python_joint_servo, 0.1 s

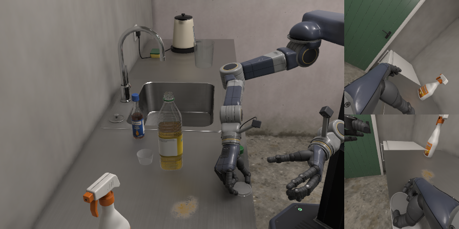R joints 23 76 -87 62 84 -40 34, 652 0 6, -10 49 -87, 98 20 0, 35, tips 17 12 115, 16 80 116, 6 44 70, -10 40 62, -21 40 56. L joints 28 44 -54 94 -18 -56 133, 687 150 170, 86 -48 -18, -49 -87 1, 96, tips 15 12 123, 21 -106 124, 4 -106 125, -13 -107 122, -28 -104 102. Torso joints 556. Camera 1326 551 729, -53 -70 -47, -79 62 -4
right.servo_j([0.399, 1.330, -1.518, 1.077, 1.457, -0.696, 0.590])
right.gripper.move(0.035)
right.move_thumb(0.017, 0.012, 0.115)
right.move_index(0.016, 0.080, 0.116)
right.move_middle(0.006, 0.044, 0.070)
right.move_ring(-0.010, 0.040, 0.062)
right.move_little(-0.021, 0.040, 0.056)
left.servo_j([0.490, 0.769, -0.939, 1.639, -0.318, -0.978, 2.325])
left.gripper.move(0.096)
left.move_thumb(0.015, 0.012, 0.123)
left.move_index(0.021, -0.106, 0.124)
left.move_middle(0.004, -0.106, 0.125)
left.move_ring(-0.013, -0.107, 0.122)
left.move_little(-0.028, -0.104, 0.102)
torso.move(0.556)

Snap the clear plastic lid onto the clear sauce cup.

right.servo_j([0.398, 1.325, -1.522, 1.074, 1.452, -0.691, 0.591])
right.gripper.move(0.020)
right.move_thumb(0.016, 0.018, 0.114)
right.move_index(0.016, 0.075, 0.115)
right.move_middle(0.006, 0.044, 0.067)
right.move_ring(-0.010, 0.040, 0.059)
right.move_little(-0.021, 0.040, 0.054)
left.servo_j([0.489, 0.770, -0.938, 1.637, -0.317, -0.979, 2.325])
left.move_index(0.022, -0.106, 0.125)
left.move_ring(-0.012, -0.106, 0.122)
left.move_little(-0.028, -0.104, 0.103)
